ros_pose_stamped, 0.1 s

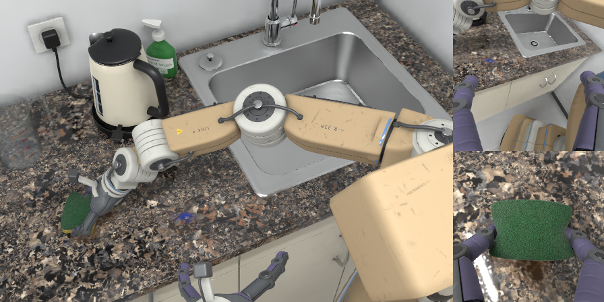R 670 -148 927, 59 17 -79, 28 -96 0, 70, tips 0 -42 146, 0 44 147. L 276 -12 1205, 15 -87 -48, -91 -31 27, 126, tips 0 75 146, 0 -74 147. Camera 142 339 1941, 23 -58 -78, -94 -35 -1
right_pose: {position: {x: 0.6696, y: -0.1478, z: 0.9271}, orientation: {x: -0.936, y: -0.135, z: -0.320, w: 0.047}}
right_gripper: {position: 0.0695}
right_thumb: {thumb_x: 0.0000, thumb_y: -0.0422, thumb_z: 0.1464}
right_index: {index_x: 0.0000, index_y: 0.0439, index_z: 0.1468}
left_pose: {position: {x: 0.2763, y: -0.0120, z: 1.2052}, orientation: {x: 0.737, y: -0.443, z: 0.333, w: 0.387}}
left_gripper: {position: 0.1261}
left_thumb: {thumb_x: 0.0000, thumb_y: 0.0746, thumb_z: 0.1460}
left_index: {index_x: 0.0000, index_y: -0.0741, index_z: 0.1465}

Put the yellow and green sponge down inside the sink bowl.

right_pose: {position: {x: 0.6574, y: -0.1082, z: 0.9263}, orientation: {x: -0.937, y: -0.136, z: -0.320, w: 0.046}}
right_gripper: {position: 0.0543}
right_thumb: {thumb_x: 0.0000, thumb_y: -0.0382, thumb_z: 0.1461}
right_index: {index_x: 0.0000, index_y: 0.0356, index_z: 0.1461}
left_pose: {position: {x: 0.2763, y: -0.0114, z: 1.2050}, orientation: {x: 0.737, y: -0.443, z: 0.334, w: 0.386}}
